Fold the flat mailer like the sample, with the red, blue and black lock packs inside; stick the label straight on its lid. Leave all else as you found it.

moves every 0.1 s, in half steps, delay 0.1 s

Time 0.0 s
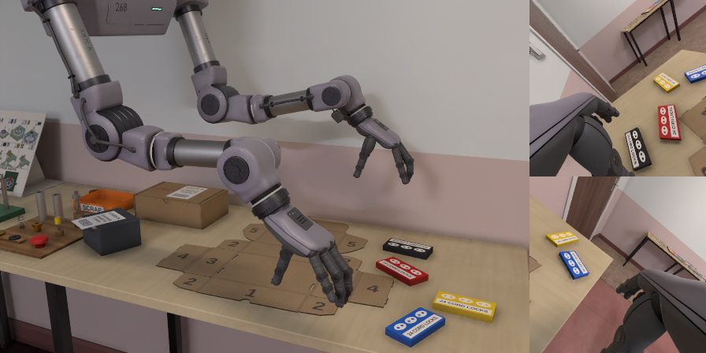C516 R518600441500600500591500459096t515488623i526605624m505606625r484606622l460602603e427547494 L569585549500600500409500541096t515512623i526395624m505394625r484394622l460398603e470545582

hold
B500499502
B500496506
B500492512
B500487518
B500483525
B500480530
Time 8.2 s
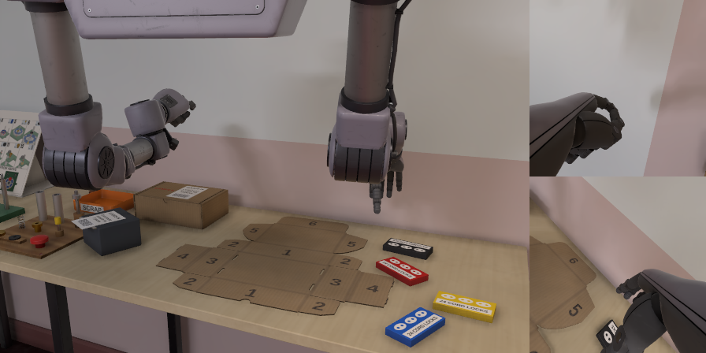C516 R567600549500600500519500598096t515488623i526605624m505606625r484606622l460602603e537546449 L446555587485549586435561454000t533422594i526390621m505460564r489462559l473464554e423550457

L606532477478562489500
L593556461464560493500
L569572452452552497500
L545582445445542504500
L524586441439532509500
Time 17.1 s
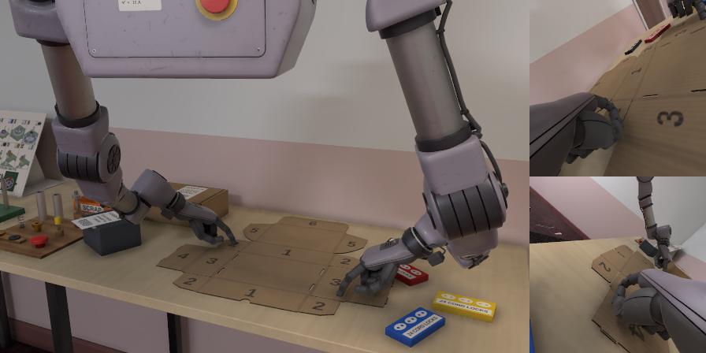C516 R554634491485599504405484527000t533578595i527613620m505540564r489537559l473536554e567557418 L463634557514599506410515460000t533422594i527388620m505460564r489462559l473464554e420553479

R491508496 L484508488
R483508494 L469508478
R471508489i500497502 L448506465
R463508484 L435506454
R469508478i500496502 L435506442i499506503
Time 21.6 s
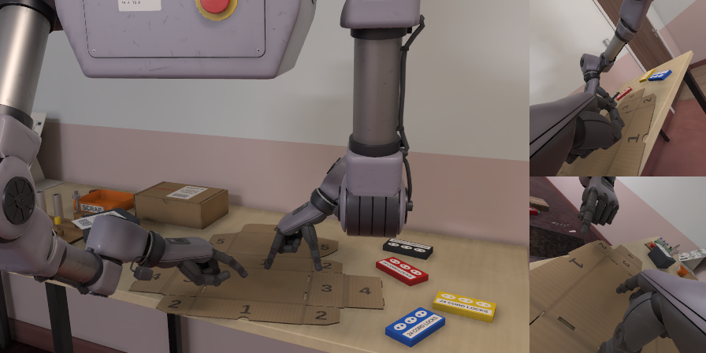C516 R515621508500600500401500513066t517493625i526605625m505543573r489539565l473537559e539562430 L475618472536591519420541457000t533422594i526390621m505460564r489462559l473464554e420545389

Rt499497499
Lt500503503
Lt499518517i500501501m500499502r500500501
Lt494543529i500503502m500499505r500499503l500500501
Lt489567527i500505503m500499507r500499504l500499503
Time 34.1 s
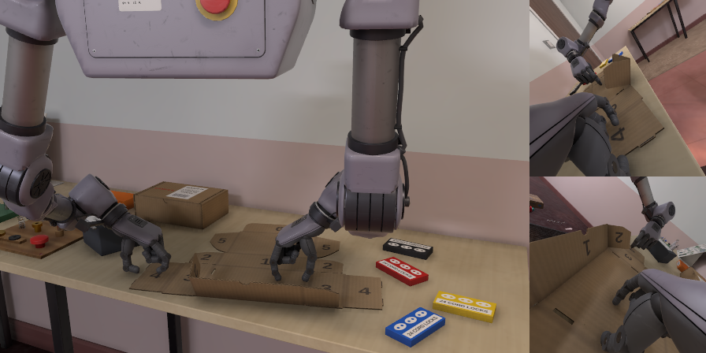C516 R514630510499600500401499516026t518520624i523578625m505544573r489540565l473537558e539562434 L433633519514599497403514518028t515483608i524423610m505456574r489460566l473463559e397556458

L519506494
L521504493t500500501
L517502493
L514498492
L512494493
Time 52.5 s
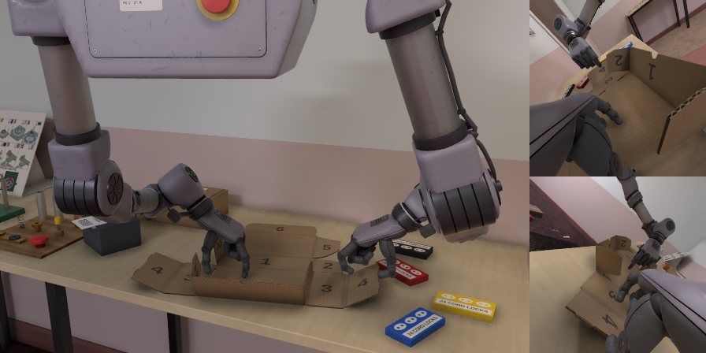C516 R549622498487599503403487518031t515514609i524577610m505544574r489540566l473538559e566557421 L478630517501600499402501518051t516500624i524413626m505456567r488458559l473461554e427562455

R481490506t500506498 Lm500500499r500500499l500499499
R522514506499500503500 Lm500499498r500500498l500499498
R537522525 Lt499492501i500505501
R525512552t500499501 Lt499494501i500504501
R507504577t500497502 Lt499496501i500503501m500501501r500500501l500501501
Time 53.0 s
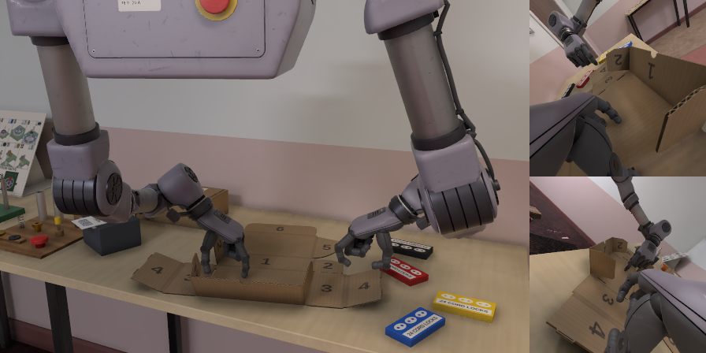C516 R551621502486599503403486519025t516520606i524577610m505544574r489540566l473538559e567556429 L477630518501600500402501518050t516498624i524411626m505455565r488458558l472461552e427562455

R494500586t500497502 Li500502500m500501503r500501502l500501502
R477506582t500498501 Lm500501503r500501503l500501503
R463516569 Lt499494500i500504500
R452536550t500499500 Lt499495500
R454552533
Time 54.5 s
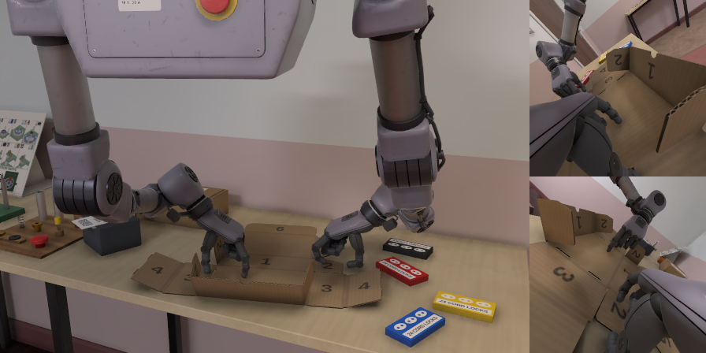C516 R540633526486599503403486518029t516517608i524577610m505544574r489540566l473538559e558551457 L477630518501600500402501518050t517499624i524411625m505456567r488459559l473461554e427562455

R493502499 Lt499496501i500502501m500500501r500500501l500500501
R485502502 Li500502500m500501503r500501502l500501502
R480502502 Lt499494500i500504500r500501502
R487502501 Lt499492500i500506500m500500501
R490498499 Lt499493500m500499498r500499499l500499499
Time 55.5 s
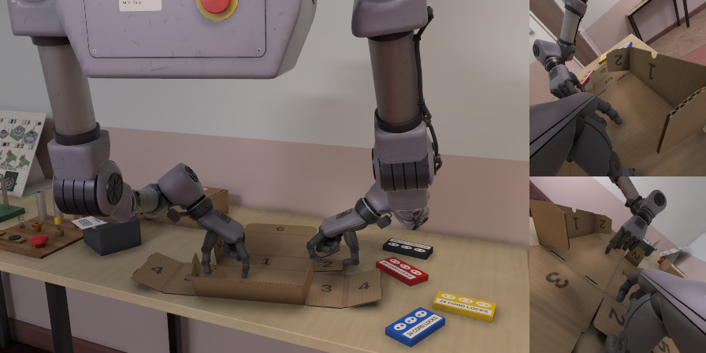C516 R537629527487599503403487519031t515514610i524577610m505544574r489540566l473538559e556553454 L478630517501600499402501518050t517499624i524412626m505456568r488458560l473461555e427562455

R472464504t500504498 Lt499490500i500506500m500499499r500500499l500500499
R465464504t500505498 Lm500500497r500500498l500500498
R479482500 Lt499492501i500504501m500500497r500500497
R505508497t500505499 Lt499493501i500502501m500500499r500500499
R527528491 Lt499495501i500502500m500500501r500500501l500500501
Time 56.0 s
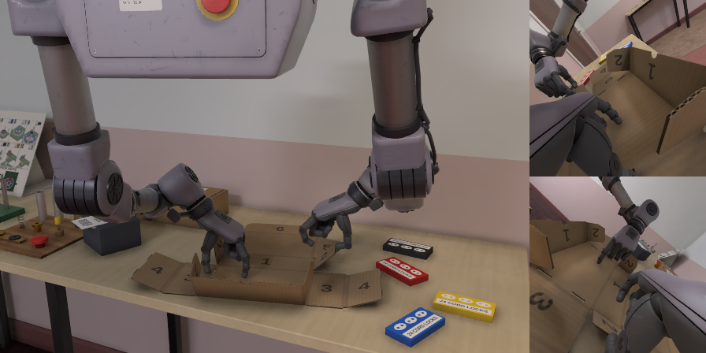C516 R533622528487599503403487519029t515516608i524577610m505544574r489540566l473538559e555554451 L477630518501600499402501518050t517499624i524412626m505456566r488458558l473461553e427562455

R538532490 Li500502500m500500502r500500502
R533522493t500502500 Li500503500m500500502l500500502
R517508497500502500500t500498501 Lm500500502r500501501
Lt499495500r500501501
Li500504500
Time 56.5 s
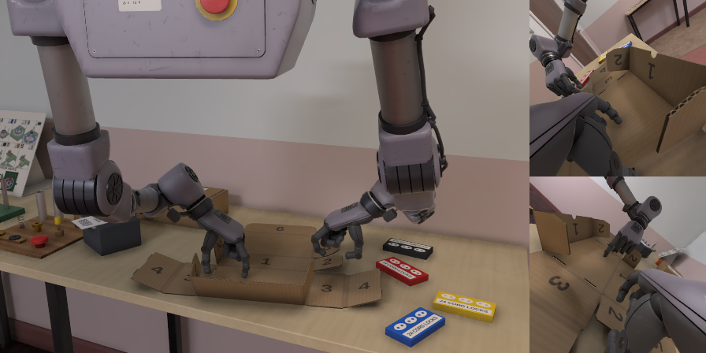C516 R539627526486599503403486519027t516518608i524577610m505544574r489540566l473538559e558553453 L477630518500600500402500518050t517498624i524411625m505456568r489459561l473461555e427562455

Li500503500
R493516499500500504500t500499500 Lt499496501
R483534503502500512500 Li500502501l500501500
R471526505502500512500 Lt498497501m500500501r500500501l500501501
R465506506 Lm500500502r500500502
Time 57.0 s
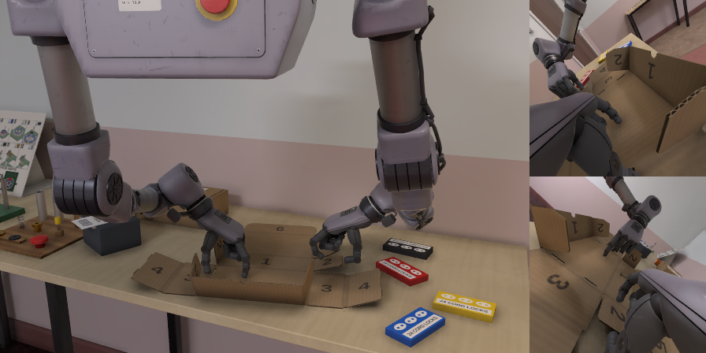C516 R538630527482598503404482519029t515517608i524577610m505544574r489540566l473538559e557552456 L477630518500600500402500518050t517498624i524411625m505456569r489459561l473461555e427562455

R462480506 Lt499494500i500504500m500500501r500500501
R465462504 Lt499490500i500508500m500500498r500499499l500499499
R462456506 Lt499489500i500509500m500500497r500500497l500500498
R454460508 Lt499491501i500508501m500500497r500500497l500500498
R442472512 Lt499493501i500505501m500500497r500499497l500499498
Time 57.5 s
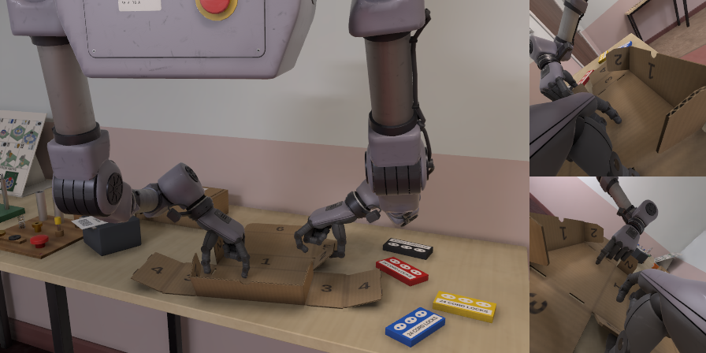C516 R526624529480598504404479519029t515516609i524577610m505544574r489540566l473538559e551555453 L477630518500600500402500518050t517499624i524411625m505456568r489459560l473462555e427562455

R440488511 Lt499495500i500504500
R440504511 Li500504500m500500501r500500501
R445520508 Lt499493500i500505500m500500501r500500501
R456532507t500501500 Lt499495501i500504501l500501501
R468536504 Li500503501m500500501r500500501
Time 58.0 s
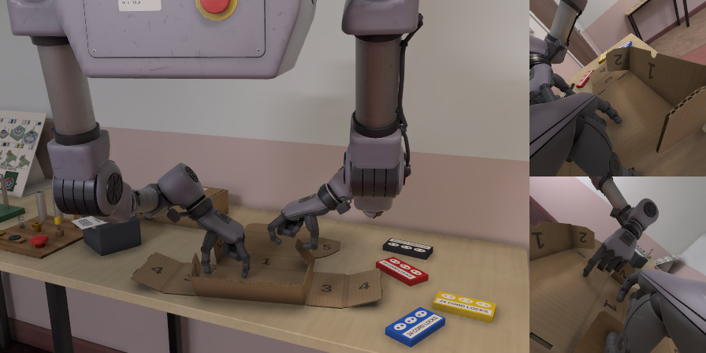C516 R512623532480598504404479519029t515516608i524577610m505544574r489540566l473538559e543555455 L477630518500600500402501518050t517499624i524411625m505456567r488459559l472461553e427562455

R480532502 Lt499497501i500502501m500500502r500501502l500501502
R488526500 Lm500500503r500501502
R511498496 Lt499496500i500503500
R537464493 Lt499493500i500505500m500500501
R562454488 Li499507500m500500498r500499499l500499499
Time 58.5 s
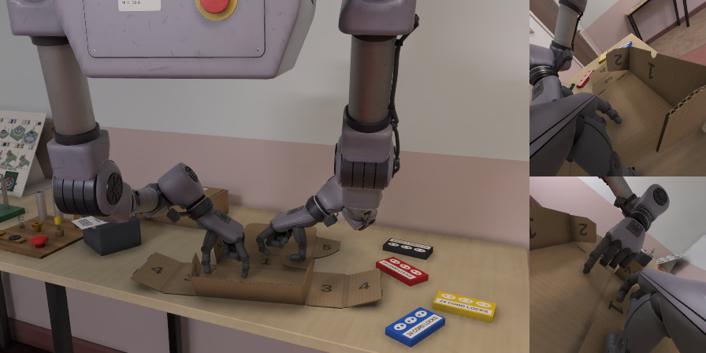C516 R509627532480598504404479519029t515517608i524577610m505544574r489540566l473538559e543554457 L477630518500600500402500518049t517498624i524411625m505456570r489459561l473462555e427562455

R573462484 Lt499494501i500505501m500500497r500499498
R555480487 Lt499495501i500504501m500500498
R524494493 Lt499496500i500503500m500500501r500501500
Li500502500r500501502l500501501
Lt499493500i500505500m500500501r500500501
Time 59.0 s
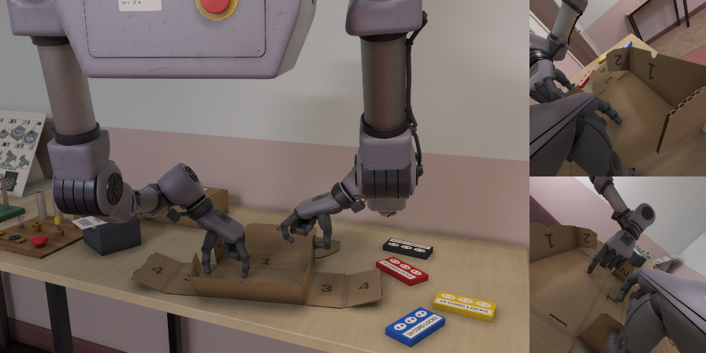C516 R521621530480598504404479519029t515517609i524577610m505544574r489540566l473538559e549555453 L477630518501600500402501518050t517498624i524411626m505456567r488459560l473461554e427562455

Lt499495501i500504501m500500499l500501500
Lt499496501i500503501
Li500502501m500500501
R501500497 Lt498497500r500501501l500500501
Li500502500m500500502r500501502
Lt499496500i500503500
Lt499497500i500502500l500500501
Lm500500501
R503502498 L497518495t498491501i499509498
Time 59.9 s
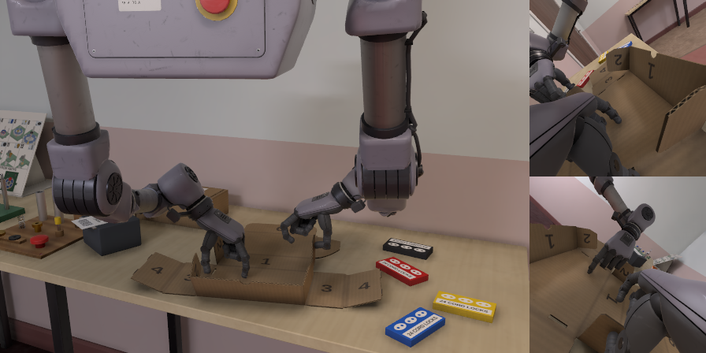C516 R521621530480598504404479519029t515517609i524577610m505544574r489540566l473538559e549555453 L477630518501600500402501518050t517498624i524411625m505456570r489460563l473462556e427562455

R512500500497498495500 L497506495t499476500i498523496m500500499r500500499
R517498502495498491500 L497494495499502503500t501460495i497537490m500500497r500499498l500499498
R518496504494500490500 L500486496t502457491i497531488m500500497r500500497
R520498503492500491500 L507484492t502477493i499514492m500500497r500500497l500500498
R515500503492500491500 L514490472t498526500i502482495m500500506r500501505l500501504
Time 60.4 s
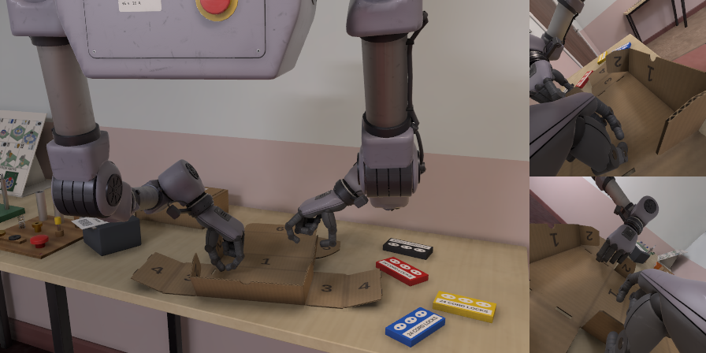C516 R525620530486599500403486519029t515517609i524577610m505544574r489540566l473538559e550555454 L477628517499600499402499519000t517459619i521448614m505456567r489459560l473461555e427562454

R510500501 L513496474t498524494i502478497m500500506
Lt499522491i502479498m500500506l500501504
Lt500512496i501486504r500500502
Lt500511504i501490507l500500501
Lt500506505i501493507
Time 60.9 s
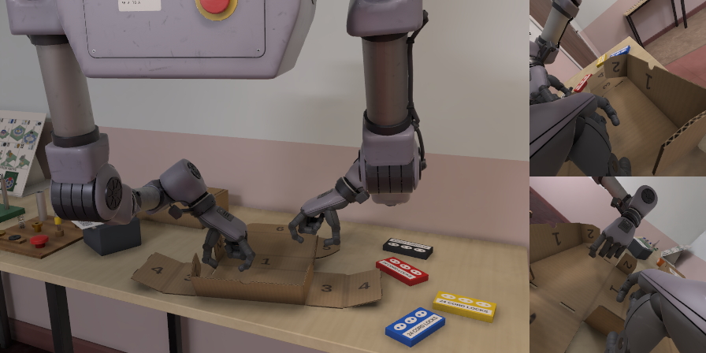C516 R527620530489599498402490519029t515517609i524577610m505544574r489540566l473538559e551554455 L479627513499600499402499519033t515487613i524420614m505457574r489460566l473463559e428562450

R500500500 Lt500503503
R500500500 L502500499
R502500499499500498500 L508496491
R506500499498500497500 L516496479501500497500
R512500500496500493500 L522500469
R517500502494500490500 L521508465
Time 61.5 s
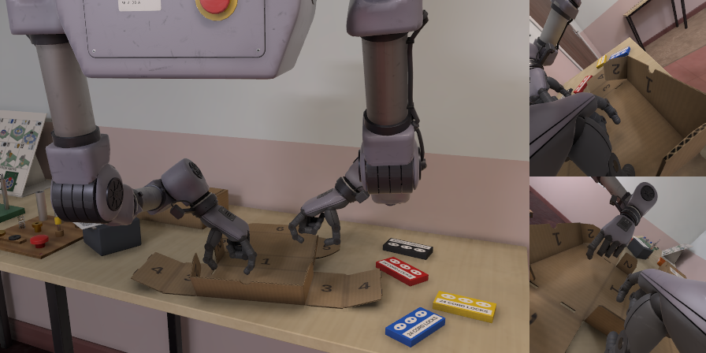C516 R527620530490599497402491520029t515517609i524577610m505544574r489540566l473538559e551554455 L481626511500600500402500519041t515492618i524415619m505457574r489460566l473462560e429562448

R518498504494498490500 L516514475
R518498504492498491500 L505518488
R511500503 L501512497
hold
hold
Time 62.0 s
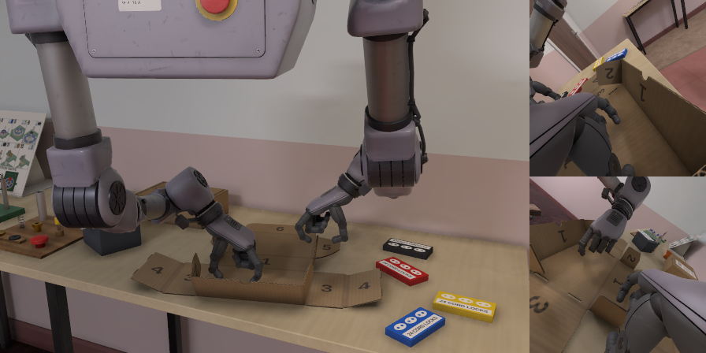C516 R532620531498600491402500519029t515517609i524577610m505544574r489540566l473538559e552552458 L484629506500600500402500519041t515492618i524415619m505457574r489460566l473462560e431563443

hold
R500500500
hold
R500500500
R498500501
hold
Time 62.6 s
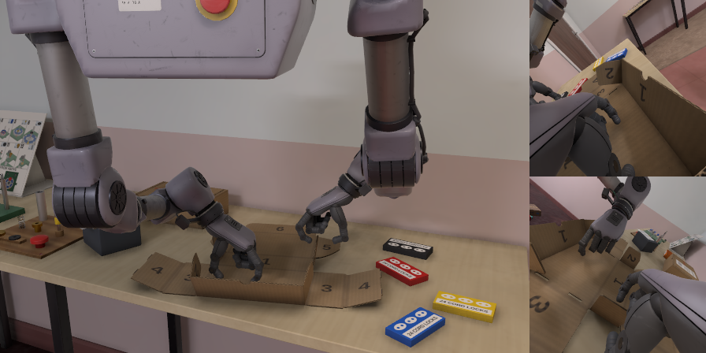C516 R532620531498600491402500519029t515517609i524577610m505544574r489540566l473538559e552552458 L484629506500600500402500519041t515492618i524415619m505457574r489460566l473462560e431563443

hold
hold
L500504500
L500508500
L500512500
L500514500
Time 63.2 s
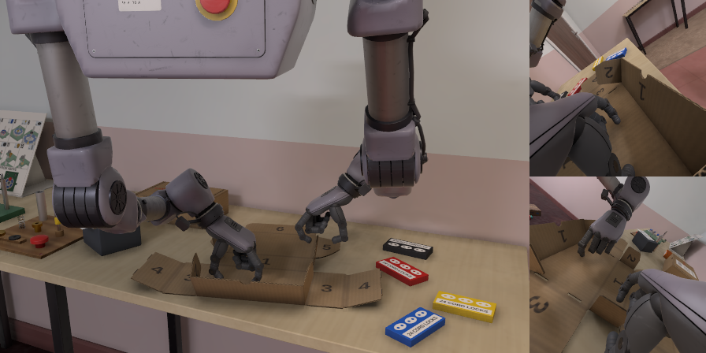C516 R532620531498600491402500519029t515517609i524577610m505544574r489540566l473538559e552552459 L484631506500600500402500519041t515492618i524415619m505457574r489460566l473462560e431563444

L498514501
L500518500
L499522498t499500501
L499526498
Li500501501
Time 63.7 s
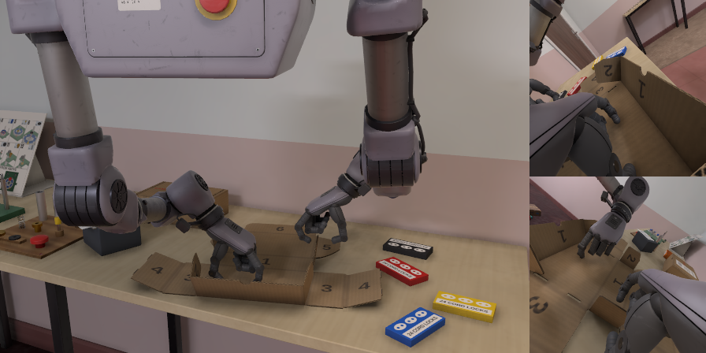C516 R531620531498600491402500519029t515517609i524577610m505544574r489540566l473538559e552552459 L484631506500600500402500519041t517492617i524415619m505457574r489460566l473462560e432562444

Lt497500501
Lt496501502
hold
Lt495501502i500502502
Rt501510502i499493503 L497528495
Rt504524499 L497530495t494500502
Rt504528497i499493503
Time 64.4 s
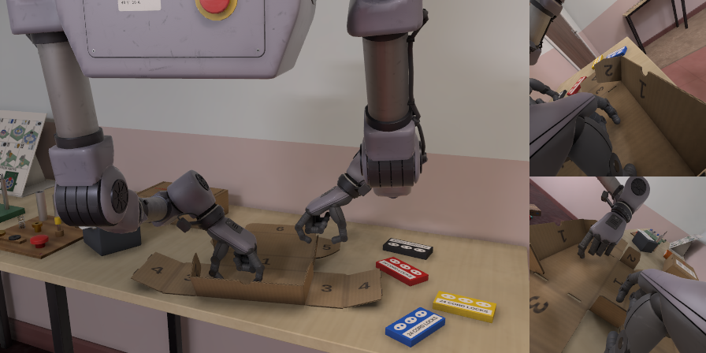C516 R532620531498600491402500519021t516523610i523573612m505544574r489540566l473538559e552552459 L484631506500600499402500519041t517492618i524416619m505457574r489460566l473462560e432562445

Rt505530492i499491501 L497528495t494500502
Rt505526490i499490500 Lt493500502
Rt503517493i499490498 L497528495502502499500
Rt504521487i499488497 Lt493499502
Rt505525482 Lt492499502
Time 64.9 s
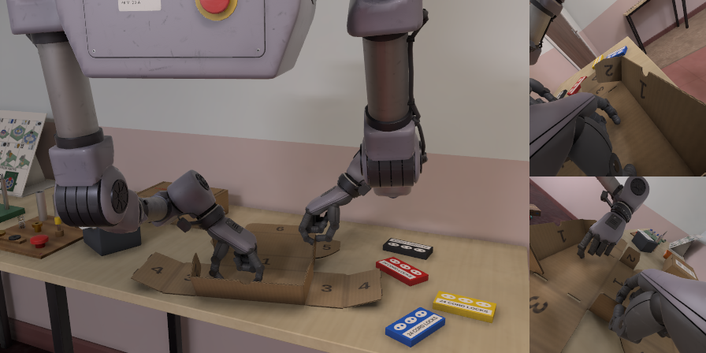C516 R532620531498600491402499519000t521555606i523569616m505544574r489540566l473538559e552552459 L484631506500600499402500518041t517493618i524416619m505457574r489460566l473462560e432563444

Rt505524482 L495528496
Rt505524481
Rt505524479 Lt491499501
Rt505523480 Li500500502
hold
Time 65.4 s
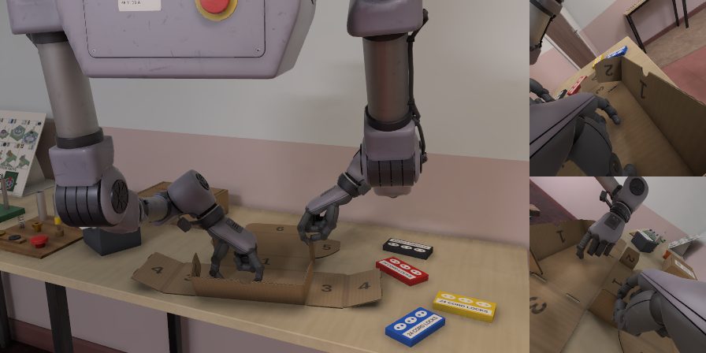C516 R531620531498600491402499519000t523565606i523577618m505544574r489540566l473538559e552552459 L484631506499600499402500518041t517492618i524416619m505457574r489460566l473462560e432563444

Lt490499501
Li500499501
R501500493501500497500
R497494486505498497500
R494490478510498497500
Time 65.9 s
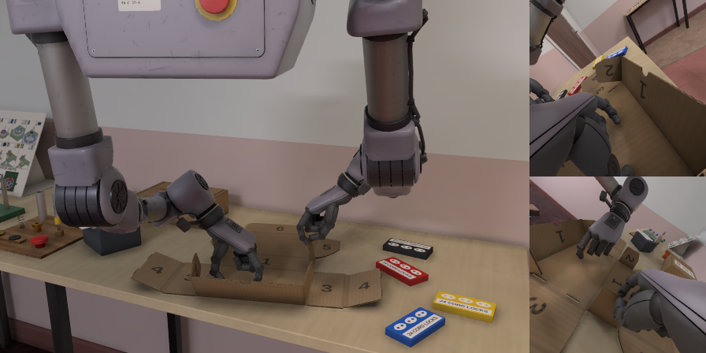C516 R531619531498600492402500520000t523567607i524578618m505544574r489540566l473538559e552552458 L484631506500600499402500518040t513491618i524415620m505457574r489460566l473462560e432563444

R494488469514498497500 Lt495500501
R493488460516498496500 Lt496500501
R492492454516498496500
R492498449517498497500 Lt497501501
R491506448517498497500 Lt498501501
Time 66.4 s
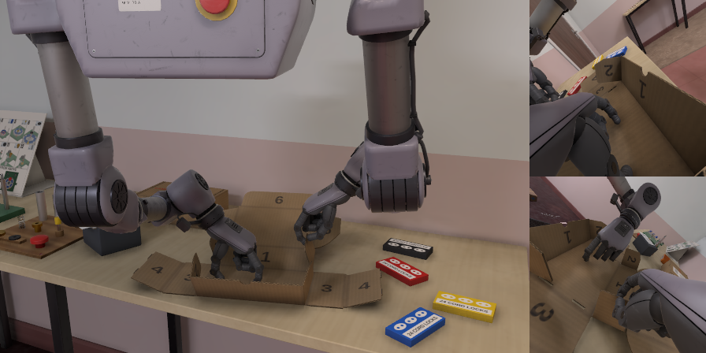C516 R529616523501600507402500520000t523567606i524579619m505544574r489540566l473538559e549559439 L484631506500600500402500519040t512491618i524415620m505457574r489460566l473462560e432563444

R490512446516498496500
R487518445516498496500 Lt499501501
R486522451516498496500 Li500501500
R486528455516498496500t496488509
R487530461516498496500t494481512 Lt499501501
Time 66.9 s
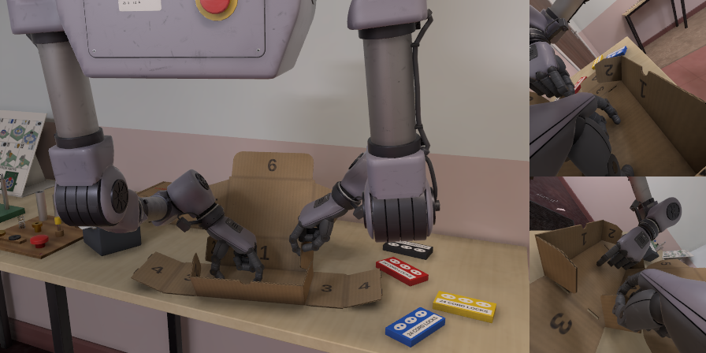C516 R527618514504598522402500520000t525570604i524582619m505544574r489540566l473538559e547562423 L484631507500600500402500519041t514491618i524415619m505457574r489460566l473462560e432563444

R490532466513498495500t494478512
R493530476510498497500t496486505i499486495m500501503 Lt499502501
R497528483507498496500t499500499i499494498
R501522490505500497500t501505497i500498499m500501505
R502516496i500497499 Lt500502501
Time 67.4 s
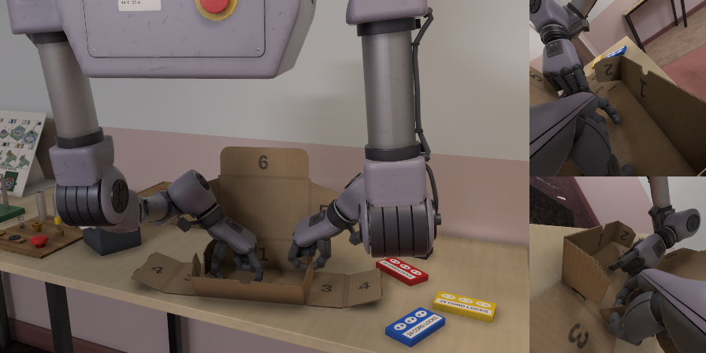C516 R524624507506594534402499519000t519548616i522563616m505542570r489540566l473538559e543562412 L484631507499600500402499519041t514492618i524415619m505457574r489460566l473462560e432562445

Rt501503498
Rt500503498i500496499m500500505 Li500502502
Lt501502501
L499486498500500500500
Ri500496499 L497462495t501501501
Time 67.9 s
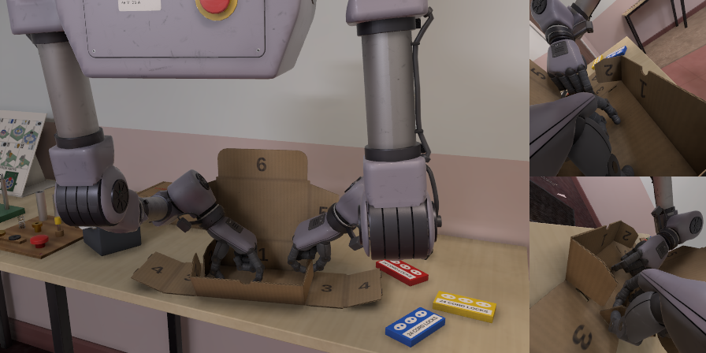C516 R524624506506593535402499519000t519548616i522563616m505542570r489540566l473538559e543562411 L484630506499600500402499519042t514493619i524416620m505457574r489460566l473462560e432563444

L500434496t501499500i500501500
L499416498i500499499
L499412498497500499500
L495418498
L483440491494500494500
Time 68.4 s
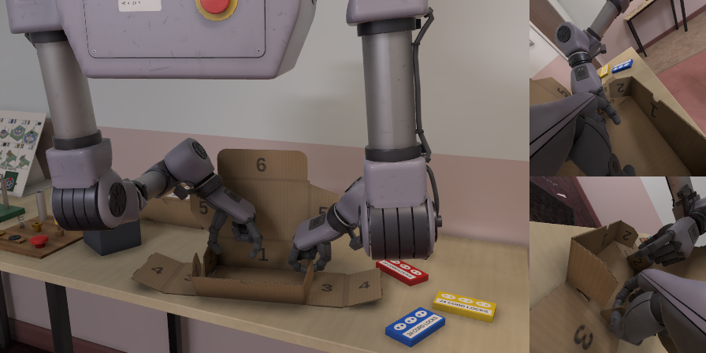C516 R524624506506594535402499519000t519548616i522563616m505542570r489540566l473538559e543562411 L483609505500600500402500519041t515492619i524416620m505457574r489460566l473462560e432563441

L467468482491500484500
L453494474489498476500
L444512470487498473500
L440520467485498469500
L437520467485498469500
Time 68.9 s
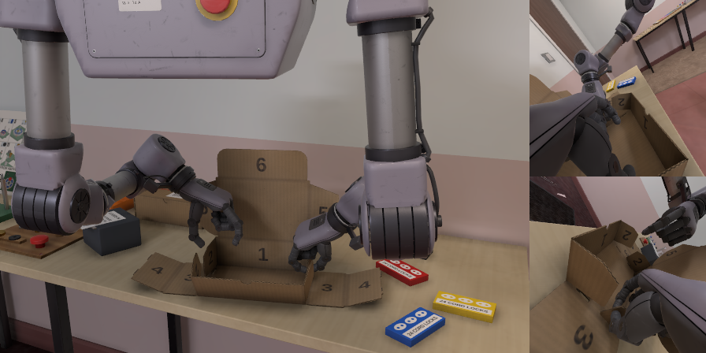C516 R524624506506594535402499519000t519548616i522563616m505542571r489540566l473538559e543562412 L472607498521597490404522517041t515492619i524416620m505457574r489460566l473462560e414562437

L450516473489498476500
L477510488494498490500
L496504498
L501500502500500500500
hold
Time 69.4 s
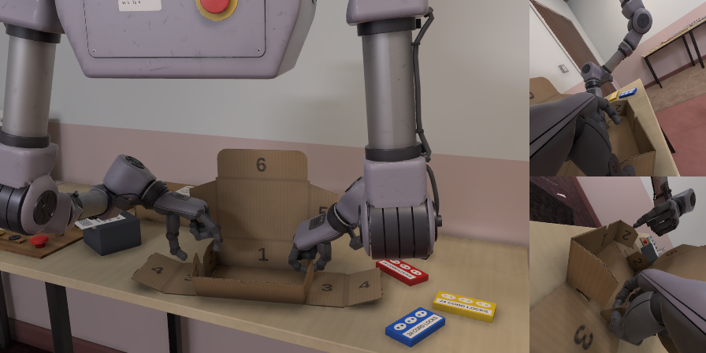C516 R524624506506594535402499519000t519548616i522563616m505542570r489540566l473538559e543562412 L466608495531594485407533514041t515492619i524416620m505457574r489460566l473462560e407560435

hold
Lt504497500i500497500m500500501
Lt527483501i502481500m500501515r500501507l500500501
Lt549459492i504460492m500471545r500492533l501501513
Lt548437474i505455483m500418543r497450552l496478539
Lt519429460i503469484m500399511r492407530l487434536
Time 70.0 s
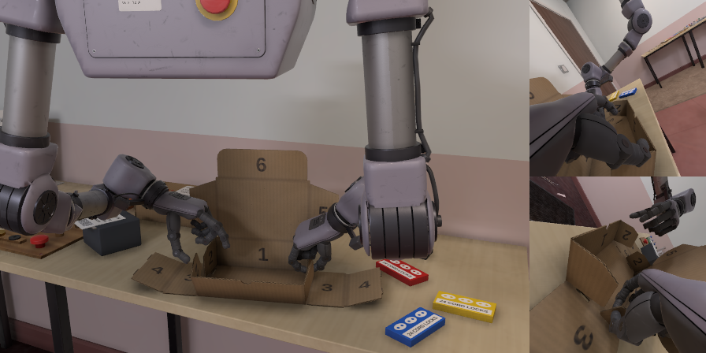C516 R524624507506594535402499519000t519548616i522563616m505542571r489540566l473538559e543562412 L466608495531594485407533514037t557465616i527384616m505443611r489458591l473464570e407560436

Lt489443464i502486489m500428484r492411497l483420509
Li501492492l488445487
Lt487489494i501494494m500490491
Lt494497499m500493493r499493493l499493494
L502520496497498495500
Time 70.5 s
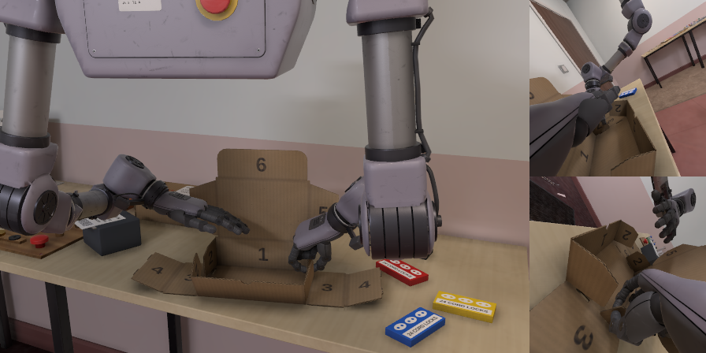C516 R524624507506594535402499519000t519548616i522563616m505542571r489540566l473538559e543562412 L466608495531594485407533514029t556397575i530357597m505348604r480359601l456381588e407560436

L507552492488496484500m500498498l499497497
L509568492485496481500
L508564498489496485500
L505554504496498493500
L501548506
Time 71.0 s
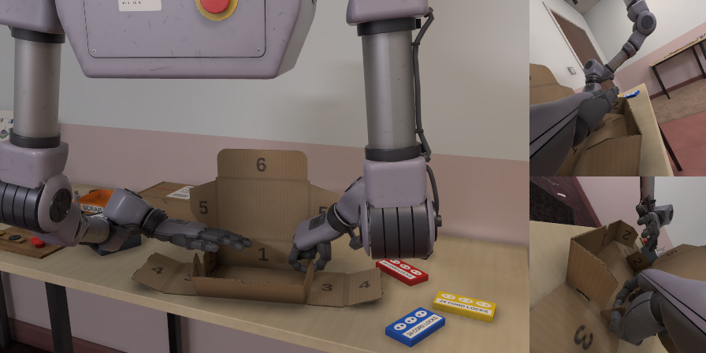C516 R524624507506594535402499519000t519548616i522563616m505542571r489540566l473538559e543562412 L469622494543588478411545508030t555396575i530357597m505346602r480356598l456378585e411561439

L500538509500500500500
L501528511
L504520519
L509512532
L512512537498500501500
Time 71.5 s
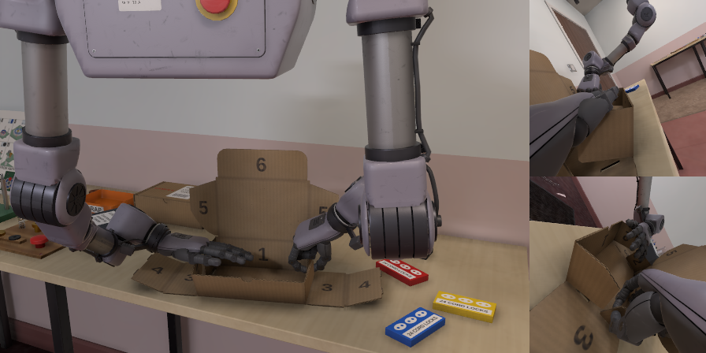C516 R524624507506594535402499519000t519548616i522563616m505542571r489540566l473538559e543562412 L470630499543587478412546508030t555396575i530357597m505346602r480356598l456378585e415562449

L515516531495500503500t499499500
L515518522492500502500
L512516514490500503500t500499500
L507510505494500501500
L504510500496500500500t499500500
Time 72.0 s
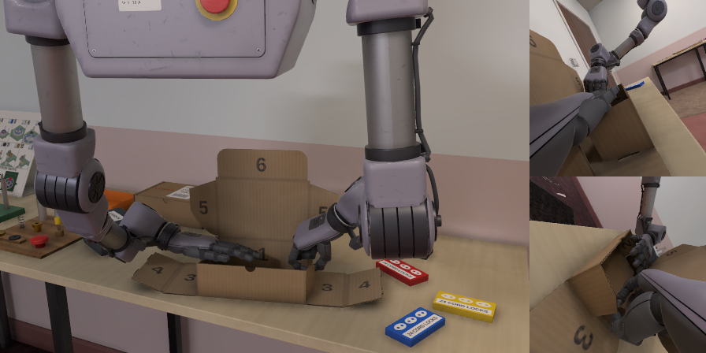C516 R524624507506593535402499519000t519548616i522563616m505542571r489540566l473538559e543562412 L473632505542587473411545506030t557396574i530357597m505346602r480356598l456378585e419561458

Lt495498500
Lt499499500
Lt499499500
L500506496
L500504496t501501500
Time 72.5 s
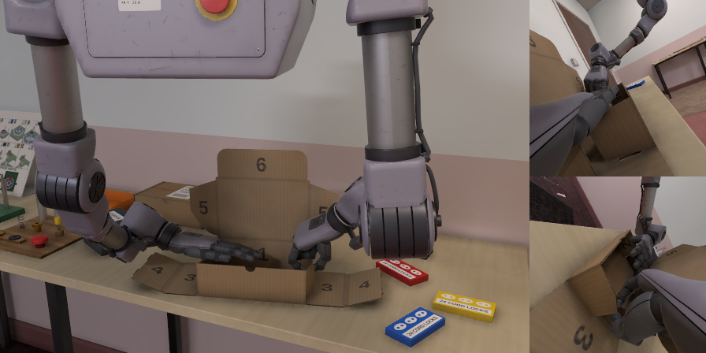C516 R524624507506594535402499519000t519548616i522563616m505542570r489540566l473538559e543562412 L473632505542587474411545506028t554395574i530357597m505346602r480356598l456378585e419561458

hold
Lt502501500
Lt500501501
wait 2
L500510496t502500500
L500514496
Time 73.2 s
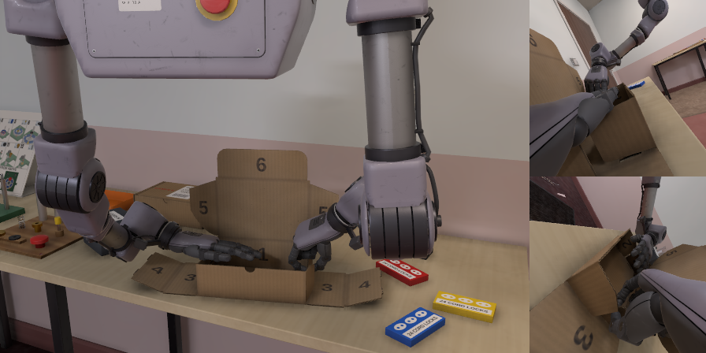C516 R524624507506594535402499519000t519548616i522563616m505542571r489540566l473538559e543562412 L473632505542587473411545505030t554396575i530357597m505346602r480356598l456378585e419561458

L502518495t501500500
L502518495t501500500
L501518493
L500520491t502501500
hold
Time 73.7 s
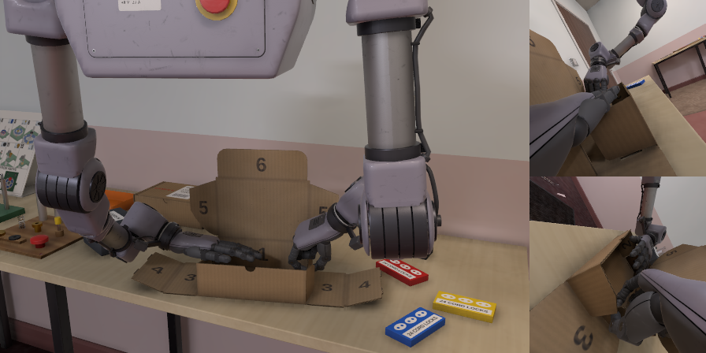C516 R524624507506594535402499519000t519548616i522563616m505542570r489540566l473538559e543562412 L473632505542587476411545506030t558397574i530357597m505346602r480356598l456378585e419561458

Lt502501500
L500520491t500501500
Lt499500500
hold
hold
Li499507508m500510510r501513512l501505506
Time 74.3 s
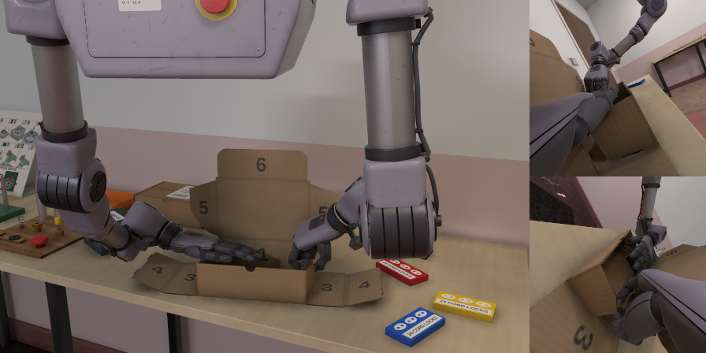C516 R524624507506593535402499519000t519548616i522563616m505542570r489540566l473538559e543562412 L473632506541588476411544507029t555396574i530357597m505346602r480356598l456378585e419561458

Li499505506m500515514r502514513l501504505
Li499512511m500515513r502515512l501504505
Li498515511m500517511r502516510l503512510
Li498515511m500517510r502517509l503512510
Li498516509m500518509r502517508l503513509
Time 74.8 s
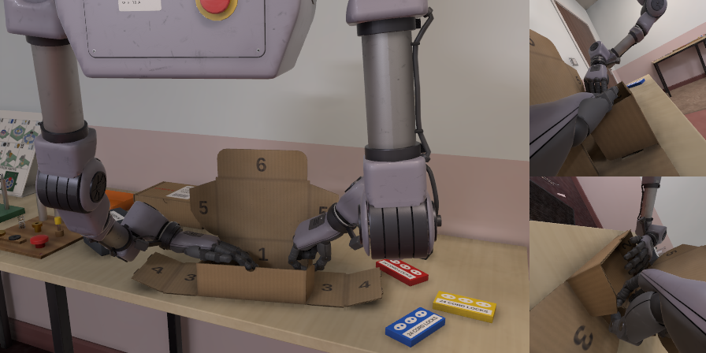C516 R524624507506593535402499519000t519548616i522563616m505542570r489540566l473538559e543562412 L473632506541588476410544507007t555396574i528376614m505372622r483382618l459391598e419561458

Li498517508m500519507r502518506l503514507
Li498517507m500519506r502518505l503514506
Li498517505m500519504r502518503l503514505
Li498517504m500519503r502518502l503515504
Li498516503m500519501r502518500l503515503
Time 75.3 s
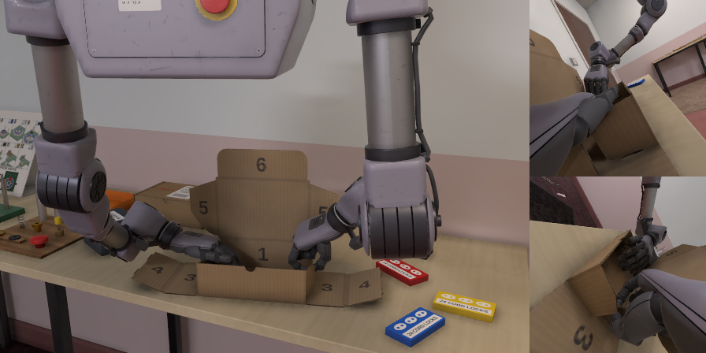C516 R524624507506593535402499519000t519548616i522563616m505542570r489540566l473538559e543562412 L473632506541588476411544507000t555396574i525403624m505403632r486411625l464414608e419561458

Li499514502m500519500r502518499l503515501
Rt501502499i500497499m500501503 Li499514501m500519498r502518497l503515500
Rt500501500i500499500m500500501 Li499514500m500519497r502518497l503513500
Rt500499500i500501500 Li499513500m500519497r502517496
Rm500500501 Li499513499m500519496r501517496
